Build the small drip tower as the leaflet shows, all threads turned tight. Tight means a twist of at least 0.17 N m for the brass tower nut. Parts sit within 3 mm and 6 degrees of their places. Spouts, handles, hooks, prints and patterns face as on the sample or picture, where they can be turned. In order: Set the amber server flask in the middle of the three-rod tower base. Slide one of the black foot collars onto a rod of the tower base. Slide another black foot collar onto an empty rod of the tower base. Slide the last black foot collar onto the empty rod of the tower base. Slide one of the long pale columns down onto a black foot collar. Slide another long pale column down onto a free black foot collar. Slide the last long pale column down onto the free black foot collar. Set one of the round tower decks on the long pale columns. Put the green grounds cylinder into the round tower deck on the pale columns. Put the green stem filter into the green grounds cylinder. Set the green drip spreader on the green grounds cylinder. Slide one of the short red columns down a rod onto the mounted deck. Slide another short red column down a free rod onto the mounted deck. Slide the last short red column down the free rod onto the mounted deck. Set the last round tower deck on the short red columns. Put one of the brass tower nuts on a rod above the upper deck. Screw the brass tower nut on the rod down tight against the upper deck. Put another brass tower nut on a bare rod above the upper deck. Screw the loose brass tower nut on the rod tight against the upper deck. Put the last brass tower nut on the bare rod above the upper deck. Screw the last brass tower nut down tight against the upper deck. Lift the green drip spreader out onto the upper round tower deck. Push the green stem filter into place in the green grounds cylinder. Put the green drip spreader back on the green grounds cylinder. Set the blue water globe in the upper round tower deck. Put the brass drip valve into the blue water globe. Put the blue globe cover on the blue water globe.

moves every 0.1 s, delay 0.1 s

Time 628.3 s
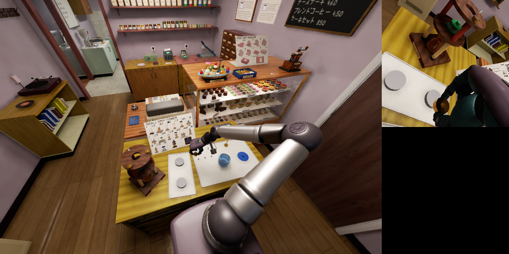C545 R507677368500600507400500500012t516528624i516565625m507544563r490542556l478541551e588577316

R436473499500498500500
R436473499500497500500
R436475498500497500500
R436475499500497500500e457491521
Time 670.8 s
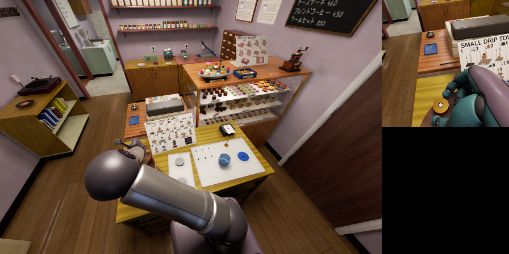C545 R406666369434575509514500599020t516523625i515571625m506543574r490540566l478539559e463566280

Rt499503500i499496500
Rt499498500
Ri500496500
Rt500507499i501493499l501500500
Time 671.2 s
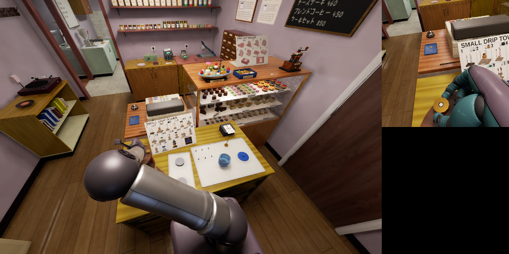C545 R406666369434575509514500599014t515526624i515567625m506543574r490540566l478539559e463566280

Rt502524493i504478492m500500497r500500497l501500498
Rt505538484i507465483
Rt506541480i508461478m500500497r500500497l501500497
Rt505541480i508461478m500500497r500500497
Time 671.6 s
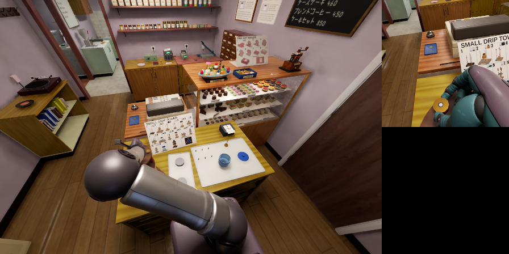C545 R406666369434575509514500599010t515529624i515564625m507544571r490540563l479539557e463566280

Rt505541480m500500497r500500497l501501498
Ri508460478m500500497r500500497l500500498
Rm500500497r500500497l500500498
hold
Rm500500497r500501497l500501498
hold
Rm500500497l500501498
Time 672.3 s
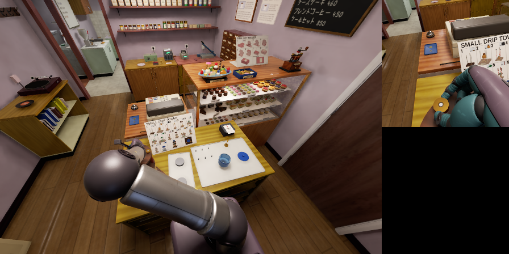C545 R406666369434575509514500599010t515529624i516564625m507544566r490540558l479540553e463566280

hold
Rm500501498r500501499l500501499
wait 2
R501499499500505500500r499501499
R501499498500510500500
R501499497500514500500
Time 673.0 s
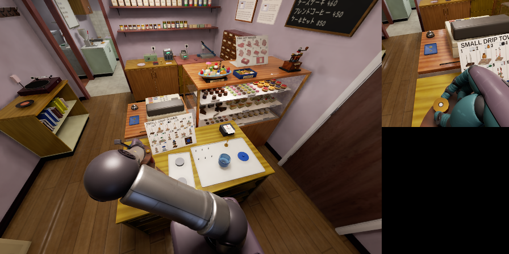C545 R406666369434575510515500599010t515529624i516564625m507545563r490542557l478541551e463566279

R501499497500515501500
R501499498500515501500
R501499498500515500500
R501499498500515500500
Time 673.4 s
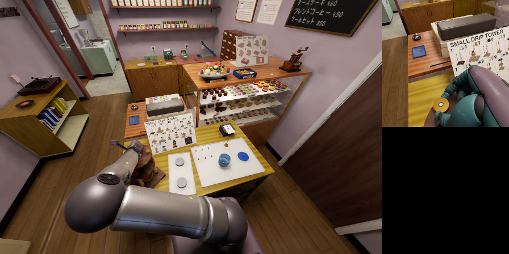C545 R406666368436574520531500595010t514529624i516564625m507545563r490542556l478541551e457573267

R501499498500515500500
R500499498501515500500
R501499498501515500500
R500499497501515500500
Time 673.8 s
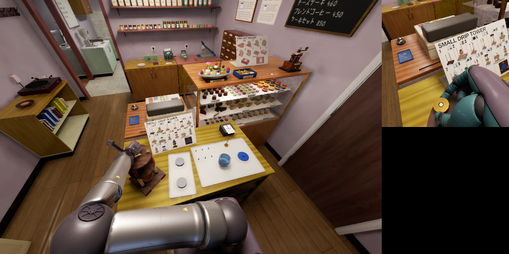C545 R406666368441575531547501588010t514529624i516564625m507545563r490542556l478541551e452584256

R500499497500514500500t508540480r500501500
R501499498500510500500
hold
hold
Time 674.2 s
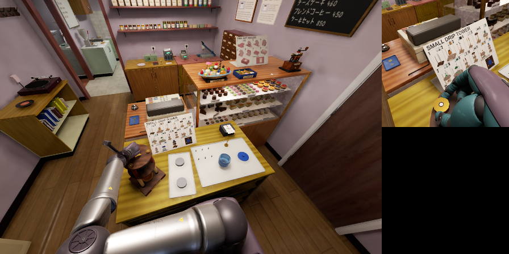C545 R406666368447575540561500580010t514530624i516565625m507545563r490543556l478541551e450594249

hold
R501499499500505500500e498508497
R501499498500509500500e497515495
R500499498501512500500
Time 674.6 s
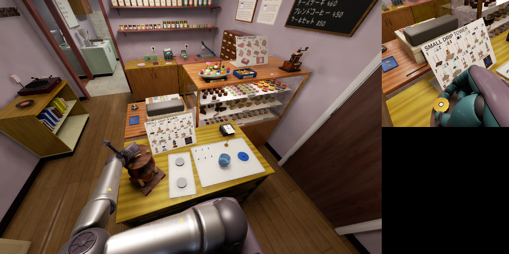C545 R406666368447574541562500579010t514530624i516564625m507545563r490543556l478541551e450595249

R500499498501513500500
R500499498500513500500
R500499498500513500500
R501499498500513500500
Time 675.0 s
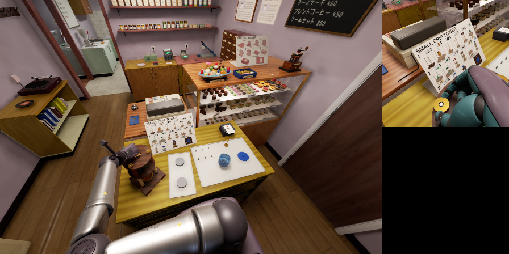C545 R406666368454574548572500569010t514530623i516565625m507545563r490543556l478541551e448602247

R501499498500513500500t510539480i508459477
R501499499500513500500
R501499499500512500500
R501499499500509500500
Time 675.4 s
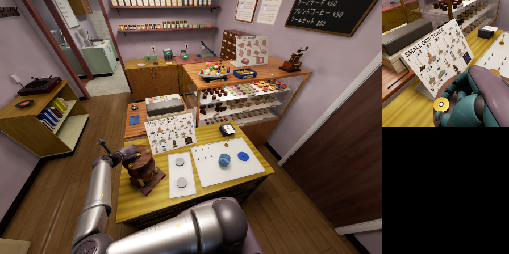C545 R406666368462574555583500556010t514530623i516565625m507545563r490543556l478541551e447608248

hold
hold
hold
hold
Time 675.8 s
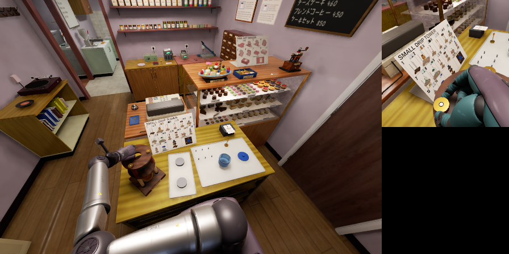C545 R406666368465574557586500551010t514530623i515565625m507545563r490543556l478541551e446609249

R501499499500505500500
R501499498500510500500
R500499498500514500500
R500499498500515500500
R500499498500515500500
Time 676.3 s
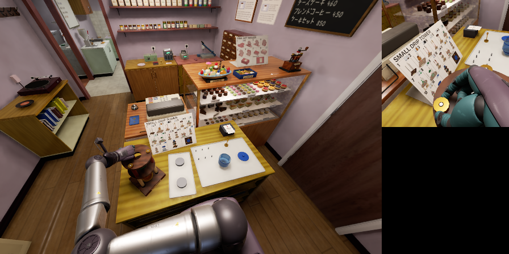C545 R406666368470574560590500544010t514530623i515565625m507545563r490543556l478541551e446610251

R500499499500515500500
R500499499500515500500
R501499499500514500500
R501499499500510500500t511539480i508460478
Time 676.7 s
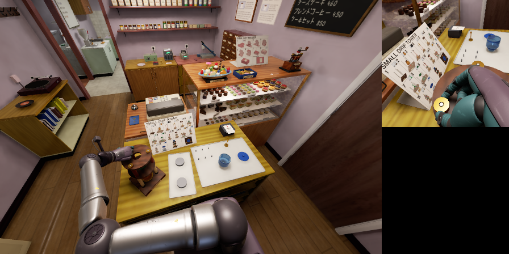C545 R406666368482574564596500527009t513530623i515565625m507545563r490543556l478541551e444614259

R502499499500506500500
hold
hold
hold
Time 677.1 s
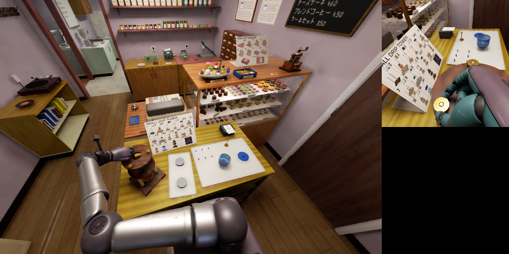C545 R406666368486574565598500520009t513530623i516565625m507545563r490543556l478541551e444615261

R502499499500503500500
R502499499500506500500
R502499499500508500500
R501499499500508500500t512539480i508459477
R502499499500506500500
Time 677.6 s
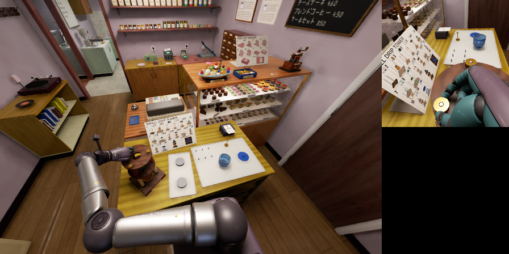C545 R406666368490574566599500514009t513530623i516565625m507545563r490543556l478541551e444615264

hold
Rt513539480i508460478
hold
hold
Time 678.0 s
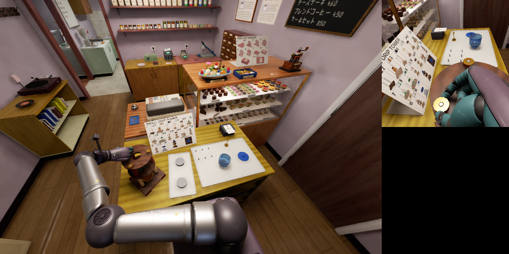C545 R406666368492574566599500512010t514530623i516565625m507545563r490543556l478541551e444616266

R502499499500505500500
R501499499500509500500
R500499499500512500500
R500498502501512500500
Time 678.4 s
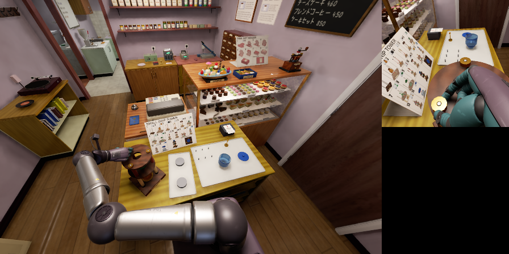C545 R406666367497575566600500505009t517530624i515564625m507545563r490543556l478541551e444617271

hold
R501498502500505500500
hold
hold
